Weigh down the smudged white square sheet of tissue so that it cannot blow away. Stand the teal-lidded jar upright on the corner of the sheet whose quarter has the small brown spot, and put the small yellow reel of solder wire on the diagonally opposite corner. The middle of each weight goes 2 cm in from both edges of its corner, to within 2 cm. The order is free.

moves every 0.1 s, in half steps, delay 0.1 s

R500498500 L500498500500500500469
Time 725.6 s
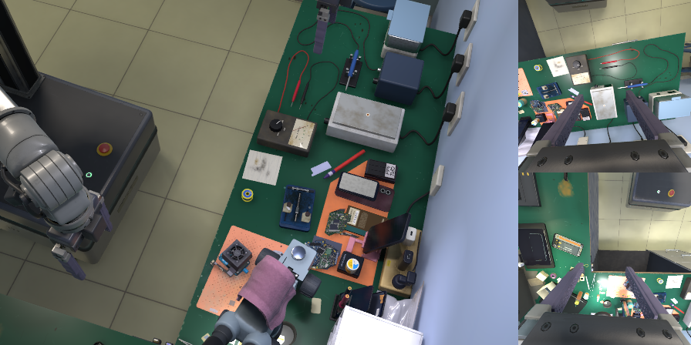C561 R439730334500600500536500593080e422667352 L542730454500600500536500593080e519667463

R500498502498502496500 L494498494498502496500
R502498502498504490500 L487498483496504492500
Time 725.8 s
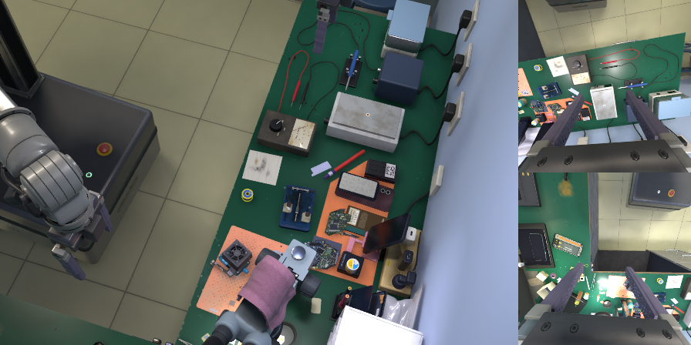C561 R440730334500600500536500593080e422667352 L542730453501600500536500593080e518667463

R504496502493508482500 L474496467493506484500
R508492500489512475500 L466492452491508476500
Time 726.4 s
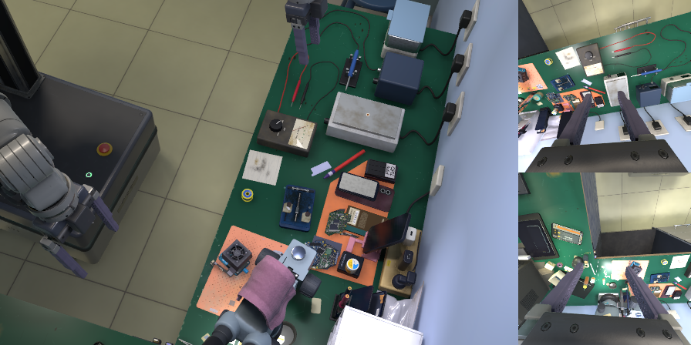C561 R442728334525596487548500588080e410667361 L531728438524596488545500589049e494667457

R512466499480518465500 L448468424482514467500
R510460500478518467500 L448464422480512467500
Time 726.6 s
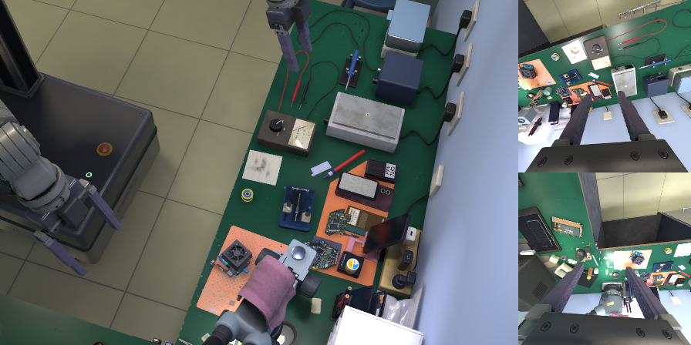C561 R443725333535591479553500585080e405667366 L526725431534592481549500587049e483667455

R510456500478516467500 L448458424480512467500
R510452500476516467500 L446454425478514467500
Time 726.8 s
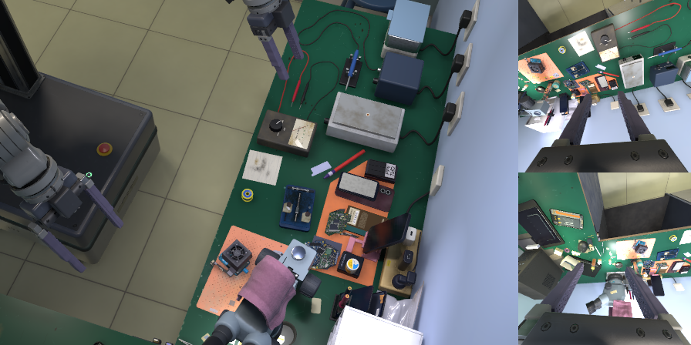C561 R444721333543585470557500582080e401667371 L521722423543586474553500585049e474667453

R510446498476516469500 L446450425478514467500
R508442498474516469500 L446446425478514469500
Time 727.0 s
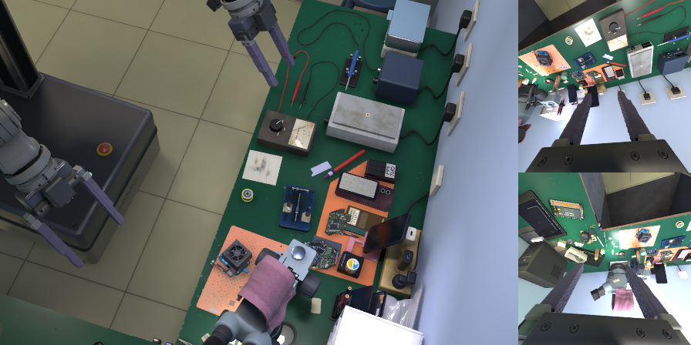C561 R445716333549578461562500579080e398667376 L516717416550579466557500583049e465667452

R508440498475516471500 L446442425476514469500
R506442500477516473500 L446438425476514469500
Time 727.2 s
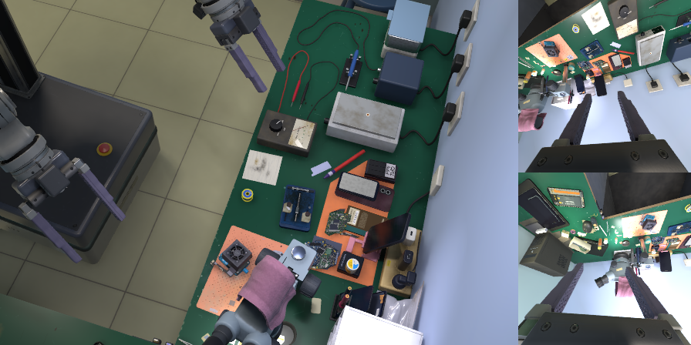C561 R446711333554569452566500575080e395667381 L511712409556571458560500580049e456667451

R506452500481512479500 L448438428477512471500
R504462500485508485500 L453440434479510475500
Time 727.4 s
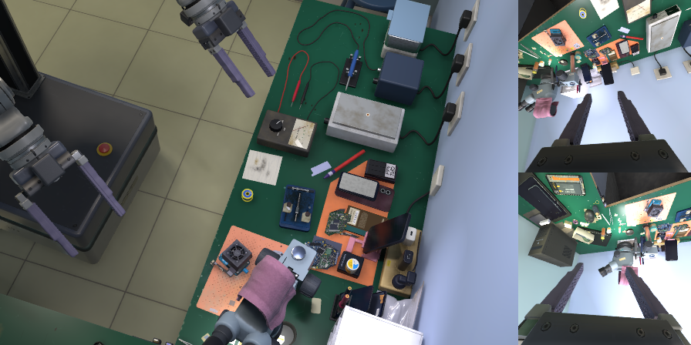C561 R446706333557562445569500572080e393667385 L506706401561562450563500577049e449667449

R502476498492504490500 L461452450483510481500
R500488500 L472464463487508487500
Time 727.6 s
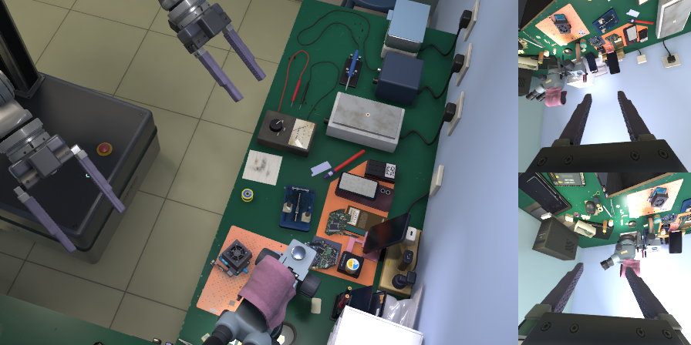C561 R447704332558558442571500571080e393667386 L502701396563554445566500575049e444667448

L485478481492504492500
L494488490496502496500
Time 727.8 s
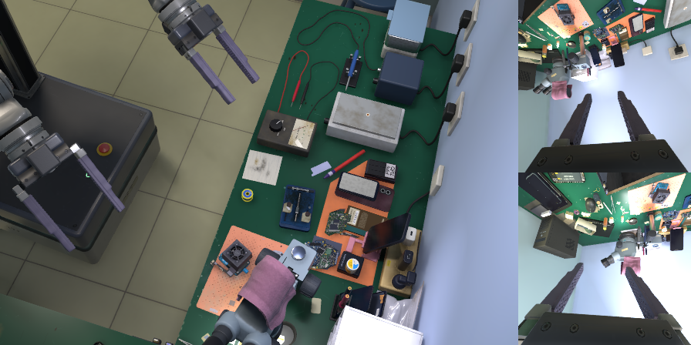C561 R447703332558557442571500571080e393667386 L500699394564551442567500574049e442667448

hold
hold
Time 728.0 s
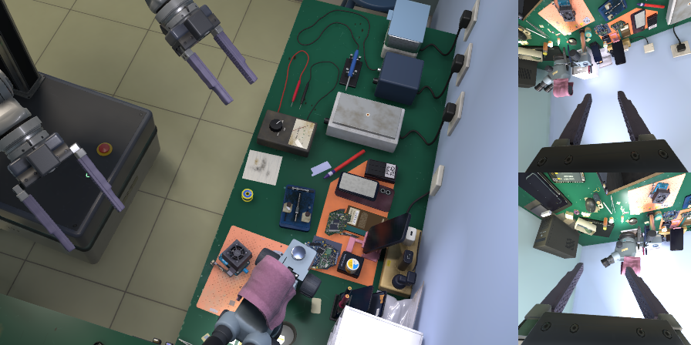C561 R447703332558557442571500571080e393667386 L500699393564550442567500574049e442667447

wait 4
L502498504
hold
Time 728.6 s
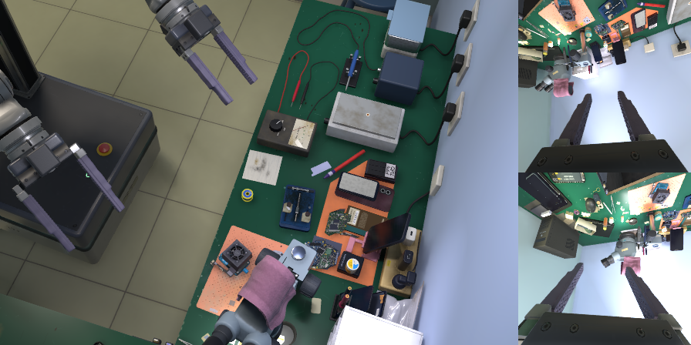C561 R447703332558557442571500571080e393667386 L500699393564550442567500574049e442667448

hold
hold
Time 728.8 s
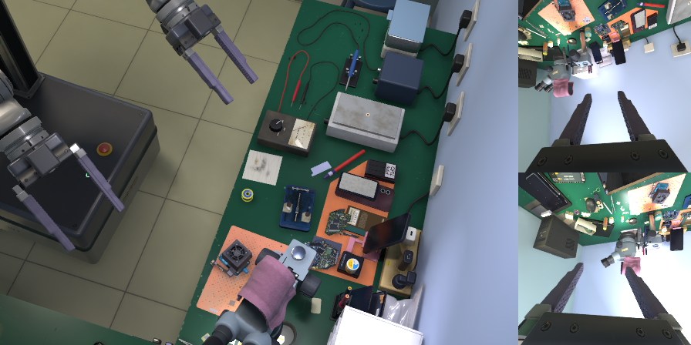C561 R447703332558557442571500571080e393667386 L500699394564550442567500574049e442667448

hold
R500502502 L500502500
R500510502e502512502 L500510500e498512500
R500520502e502522502 L500520500e498522500
